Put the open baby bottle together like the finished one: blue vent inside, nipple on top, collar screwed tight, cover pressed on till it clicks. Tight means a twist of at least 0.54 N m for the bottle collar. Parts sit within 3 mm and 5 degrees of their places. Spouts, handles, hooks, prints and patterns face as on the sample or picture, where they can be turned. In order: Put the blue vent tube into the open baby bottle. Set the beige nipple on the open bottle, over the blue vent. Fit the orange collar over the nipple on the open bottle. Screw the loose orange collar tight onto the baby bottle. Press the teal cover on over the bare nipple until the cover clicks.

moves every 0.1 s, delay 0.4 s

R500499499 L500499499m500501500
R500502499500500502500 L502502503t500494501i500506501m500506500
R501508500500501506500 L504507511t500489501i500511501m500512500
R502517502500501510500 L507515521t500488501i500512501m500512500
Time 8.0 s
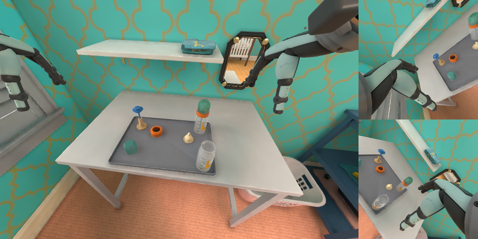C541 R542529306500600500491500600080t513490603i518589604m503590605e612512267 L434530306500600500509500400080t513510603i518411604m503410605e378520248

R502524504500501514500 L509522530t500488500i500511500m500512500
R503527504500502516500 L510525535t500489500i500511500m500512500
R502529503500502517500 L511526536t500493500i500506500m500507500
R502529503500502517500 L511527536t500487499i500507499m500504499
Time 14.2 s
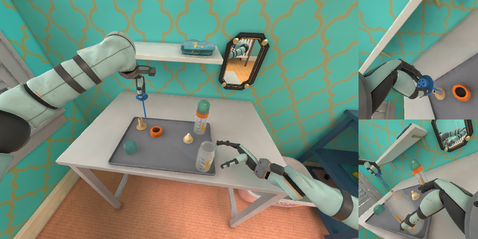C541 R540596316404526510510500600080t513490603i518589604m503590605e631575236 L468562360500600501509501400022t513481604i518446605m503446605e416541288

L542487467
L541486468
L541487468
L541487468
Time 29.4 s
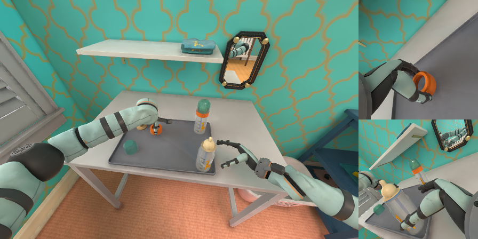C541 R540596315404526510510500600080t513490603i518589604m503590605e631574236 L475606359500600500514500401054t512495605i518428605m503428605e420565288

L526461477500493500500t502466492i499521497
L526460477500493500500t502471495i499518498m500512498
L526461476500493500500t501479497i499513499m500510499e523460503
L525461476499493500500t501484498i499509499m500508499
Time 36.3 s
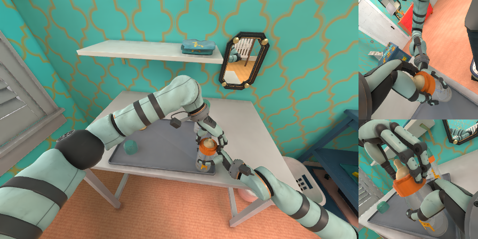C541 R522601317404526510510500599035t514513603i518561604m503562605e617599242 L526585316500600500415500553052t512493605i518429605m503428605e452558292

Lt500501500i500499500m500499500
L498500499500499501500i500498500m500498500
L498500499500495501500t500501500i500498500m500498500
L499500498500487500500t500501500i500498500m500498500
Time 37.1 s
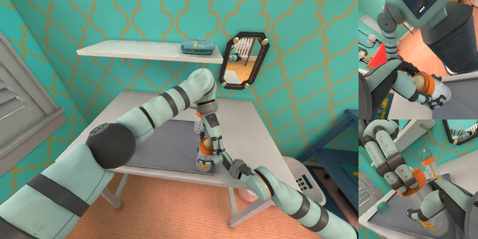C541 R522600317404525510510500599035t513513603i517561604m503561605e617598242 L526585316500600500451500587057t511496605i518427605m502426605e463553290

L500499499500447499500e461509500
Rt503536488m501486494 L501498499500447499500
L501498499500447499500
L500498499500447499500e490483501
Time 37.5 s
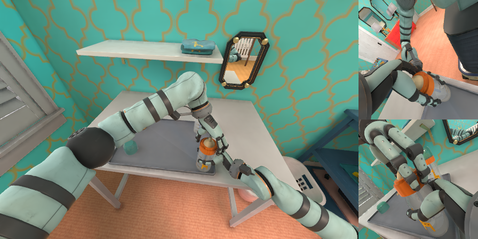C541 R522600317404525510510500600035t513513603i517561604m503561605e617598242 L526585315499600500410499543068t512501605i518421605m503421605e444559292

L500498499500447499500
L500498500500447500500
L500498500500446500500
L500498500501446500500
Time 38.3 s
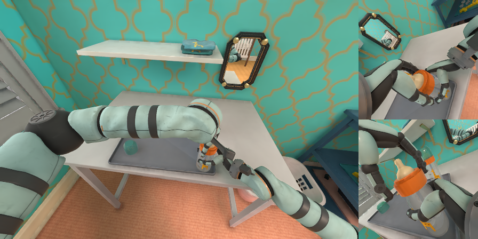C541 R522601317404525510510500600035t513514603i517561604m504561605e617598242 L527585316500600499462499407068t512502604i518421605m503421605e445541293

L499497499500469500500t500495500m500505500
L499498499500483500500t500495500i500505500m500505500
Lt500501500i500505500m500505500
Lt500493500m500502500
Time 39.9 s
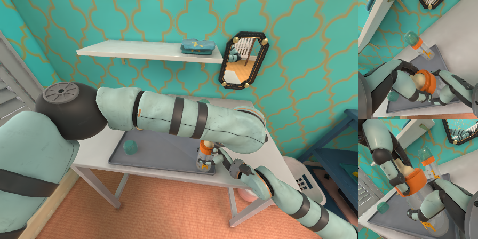C541 R522600317404525510510500599034t513514603i516561604m503561605e617598242 L527585316500600500511500401052t513493605i518428605m503429605e454533291

L500499499500549500500t501481498i500513499m501507499
R499499499 L500499499500549500500t502469494i500521497m500511498
Ri501475492 L499499499500550500500t503460489i500527495m500514497
L499499499500550500500t503463490i499525496e508521498
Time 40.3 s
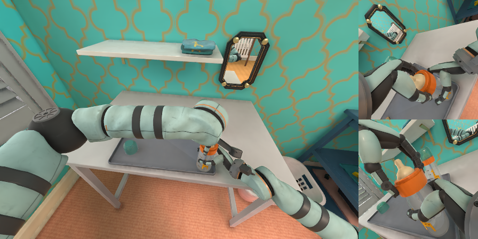C541 R522600317404525510510500599034t512514603i516561604m503561605e617598242 L527585316500600500447500415054t513494605i518427605m503428605e442545293

Ri500476493 L500499499500549500500t502467493i499522497m501511498
L500499499500550500500t501473495i499518498m501509499
L500499498500550501500t499480497i500513499m501506499
L500499498501550501500t498485499i500510500m501504500
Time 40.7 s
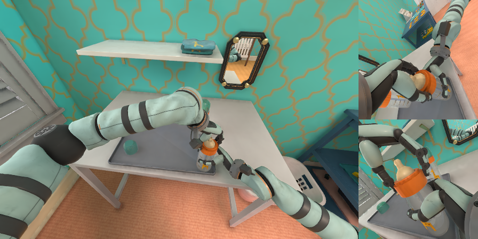C541 R522600317404525510510500599034t512514603i520560603m504561605e617598241 L527585316500600500401500483051t513493605i518428605m503429605e437559292

L500499498501550501500t498489499i500508500m500503500
Rt504536489m500485493 L500499497501548501500t498491500i499506500m500502500
L499500497501539501500i499507500m500503500
L499499498501528501500i500506500
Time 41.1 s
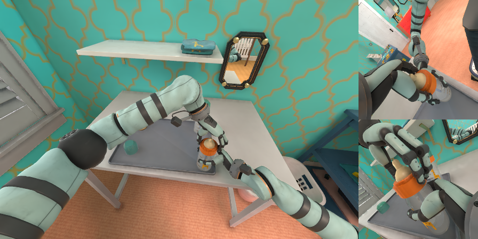C541 R522600317404525510510500599034t512514603i520560603m504561605e617598241 L527585316501600499417501555053t514494605i518428605m503429605e451558292

L498499498501516501500t500496500i500502500m500501500
L498499498t500501500i500499500m500499500
Rt505536489i497476493 L498499498501499502500i500499500
L498499498501496501500t499502500i500498500m500498500e493499503
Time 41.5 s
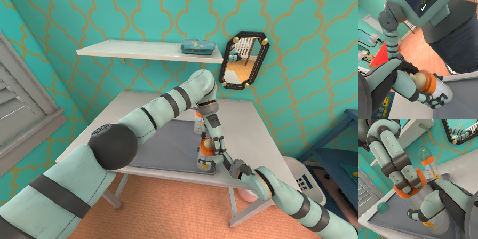C541 R522600317404525510510500599034t512514603i520560603m504561605e617598241 L528586316501600499461501592054t513494605i518427605m503429605e472549287

L498498498501488500500t499502500i500498500m500497500
L498498499500478500500t499506500i500495500m500493500
L498499499500466500500
L498499499500456500500t500503500
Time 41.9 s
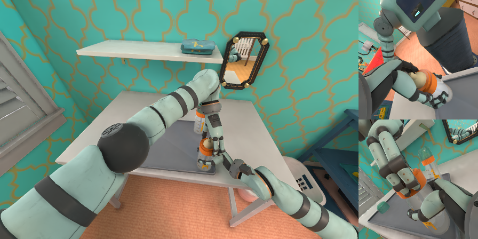C541 R522600317404525510510500600034t512514603i519560604m504561605e617598242 L528586316500600500463500593057t514496605i518425605m503428605e473548286

L498498499500452500500
L498498499500451500500
L499498500500451499500
L499498500500451499500
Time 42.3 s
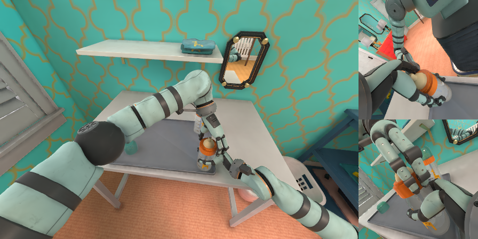C541 R522600317404525510510500600034t513514603i519560604m504561605e617598241 L528586316499600500423500564068t513502605i518421605m503421605e454554292

Rt506536489 L499499499500452499500
L499498498500452499500
L499498498500451499500
L499498499500451500500
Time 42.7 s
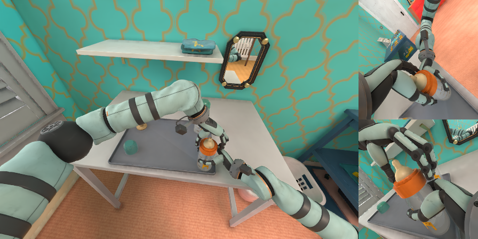C541 R522600317404525510510500600034t513514603i519560604m504561605e617598241 L528586316499600500400499504068t513501605i518421605m503421605e440554293

L499498499500451500500
L500498499500451500500
L500498499501451500500
L499498499501451500500
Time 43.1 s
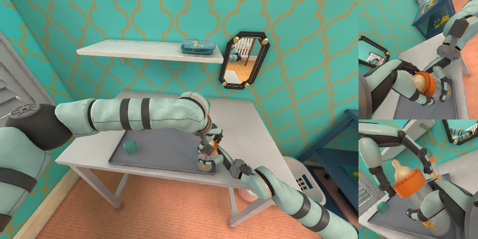C541 R522600317404525510510500600034t514514603i519560604m504561604e617598241 L527586316499600500430499428068t513501605i518421605m503421605e437539292

L499498498500451500500e549470483
L499497498500454500500
L500497498500471500500e526499492
Le506519505
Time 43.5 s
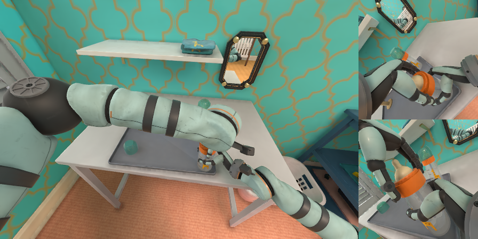C541 R522600317404525510510500600034t514514603i519560604m504560604e617598242 L527586316500600500497500400068t513501605i518421605m503421605e453526289

Le496527510
L498499499500495500500t500495500i500505500m500505500e502521506
L499499498500485500500t500490500e515505497
L500498498500483500500t499496500i500505500m500505500
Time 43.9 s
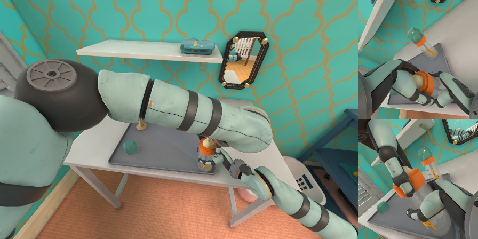C541 R522600317404525510510500600034t514514603i519560604m504560604e616598242 L527586316500600500540500409068t513501605i518421605m503421605e464521285

L500498498500490500500t499496500i500505500m500505500
Lt500498500i499502500m500501500
Lt501480498i499512500m500506499
Lt503464492i499523497m500512498
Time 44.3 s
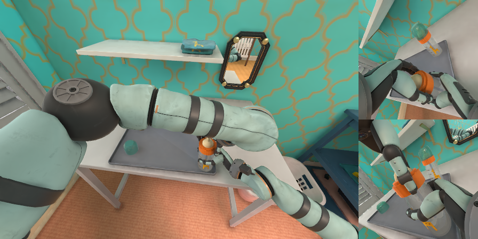C541 R522601317404526510510500600034t514514603i519560604m503560604e617598242 L527586316500600500555500417057t513495605i518425605m503425606e467526285

Lt504457487i499529495m500516497
Lt503460488
L500499499501505500500t502463490i499527495m501517497
R500499499500500501500 L500499499501515500500t502470493i499522497m501513498
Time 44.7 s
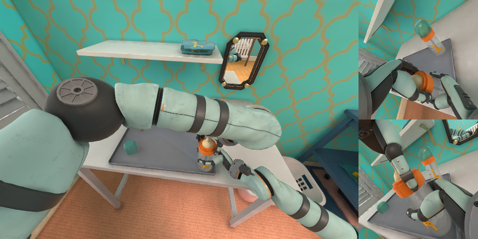C541 R522601317404526510510500600034t514514603i519560604m503560604e617598242 L527586316500600500558500418052t513492605i518428605m503426605e468526285

R500499499499500502500e499504498 L500499498500527500500t500478496i499516498m501510499
R500499499499500502500e498505497 L500500498500539500500t500485498i500511499m501507499
R501499499500500502500e498504497 L501500498500546500500t499489499i500509500m501506500
R501499500500500502500e498502498 L501499497500548500500t498491500i500507500m501504500
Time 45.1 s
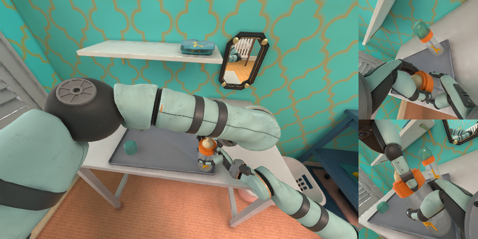C541 R522601317404525510510500600034t514514603i519560604m504560604e617598242 L527586316500600500548500413051t513491605i518428606m503427605e465527287

R501499500500500502500e498502499 L501499497499548500500t498493500i500505500
R501499499500500502500e498502499 L501500497499548500500t498491499i499508499m500505499
Re499501500 L500500497499548500500t499480497i499515499m500509499
R500499499500499502500t502536489m501485493 L500500498499548499500t501466491i499524496m500514497
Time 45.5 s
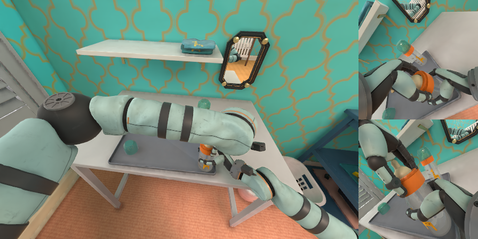C541 R523600317403522510510501599034t515514603i519560604m503560604e616600239 L528586316500600500485500401053t514493605i518427605m503426606e450540292

R501499500 L501500498499543499500t502458487i499529494m501517497
R501499500500500502500 L501499499500533499500t502463489i499526495m501515497
L501499499500521500500t500481497i500513499m501508499
L500499499t500501500i500499500m500500501
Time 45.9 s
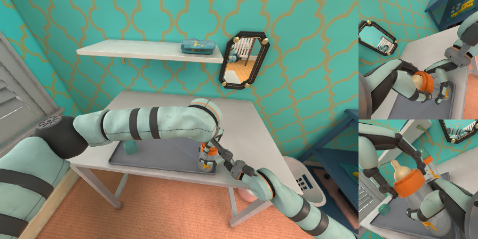C541 R523600317402519510510501599034t515514603i519560604m504560604e616601238 L529586315500600500423500436052t513492605i518428605m503427605e438554293

L499498499t500501500m500499500
L499498499500498500500t500501500i500498500m500498500
L499498499500493500500t500501500i500498500m500497500
L499498499500487500500t500501500i500497500m500497500
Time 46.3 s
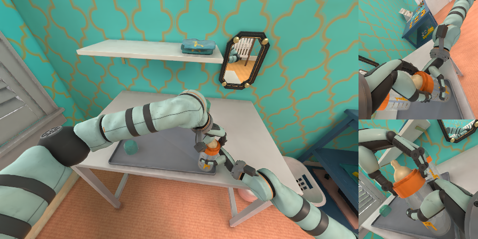C541 R524600317402517510510501599034t514514603i519560604m505560604e616601238 L530586315500600500406500466053t513493604i518428605m503427605e438558292

L499498500500479500500t500506500i500494500m500494500
L500498500500470500500m500497500
L500498500500465500500
L500498500500464499500
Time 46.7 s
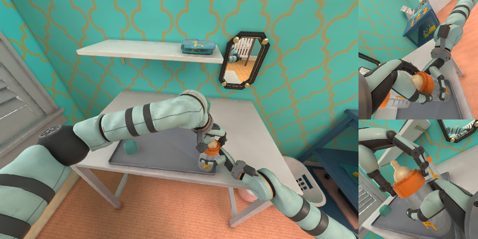C541 R524600317402517510510501599034t514514603i519560604m505560604e616601238 L530586315500600500410500456058t513496604i518425605m503424605e437556293

L500498499500468499500t500495500i500505500m501505500
L500498499500475500500
L499498500500484500500t500495500i500505500m500505500
L499498499500492500500t500495500i500505500m500505500
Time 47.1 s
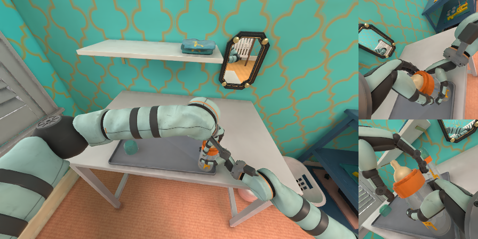C541 R524600317402517510510501599034t514514603i519560604m505560604e616601238 L530586316500600500437500422067t512501604i518420605m503420605e440550293

Lt500495500i500506500m500505500
L499498499t500495500i500501500m500500499
Lt501484499i499510500m500505499
Lt502468494i499521497m500511498
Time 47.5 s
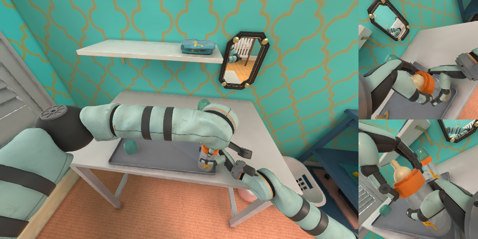C541 R524600317402517510510501599034t514514603i519560604m505560604e616601238 L530586316500600500466500406057t513495604i518426605m503426605e446543293

Lt504456487i499530494m500517497
L499498499501506500500
L499498499501517500500t504456485i499531493m501518497
L498499498500530500500
L498499498499544500500e478531499
L498500498499551500500
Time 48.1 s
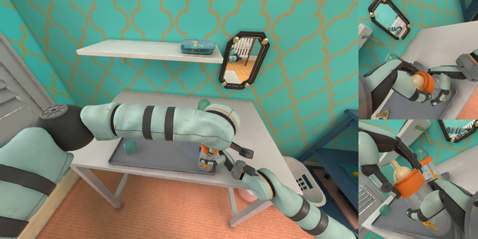C541 R524600317402517510510501599034t514514603i519560604m505560604e616601238 L530586316500600500463500407051t513492605i518429605m503427605e446544293

L498501499500553499500
L499501499500547499500
L499502499500536499500
L499502498500529500500
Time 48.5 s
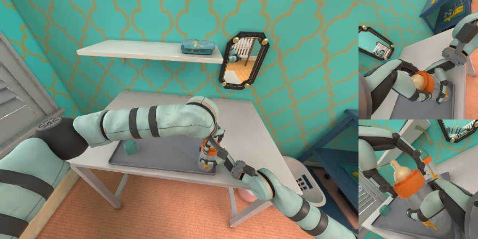C541 R524601317402517510510501599034t514514603i519560604m505560604e616601238 L529586316499600499417499445051t514492605i518429605m503427605e438555293

L499502498500527501500
L499501499500526500500
L499502499500526500500
L499502499500526500500
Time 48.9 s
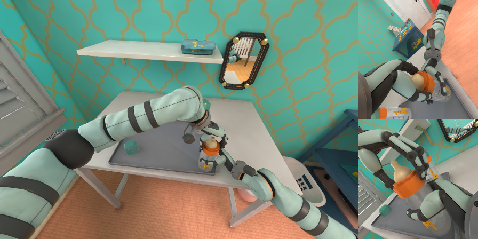C541 R524601317402517510510502599034t514514603i519560604m505560604e616601238 L529587316500600500400500501051t514492605i518429605m503428605e440560292

L499501499500527501500
L499501498500527501500t501455485
L499502498500527500500
R499498499 L498502498500527500500t498455485
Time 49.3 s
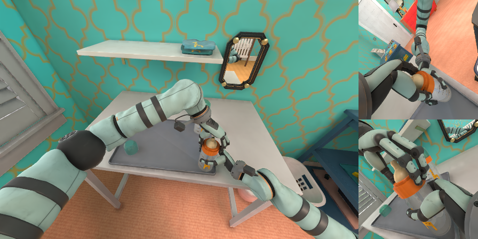C541 R524601317402517510510502599034t514514603i519560604m505560604e616601238 L529587316501600500408501539051t515492605i518429605m503428605e448560292

L498502498501527501500
L498502499501522501500t494455485
R501498500500498500500 L498502499500513501500
R499499500500500500500 L499499499500498500500t490456484
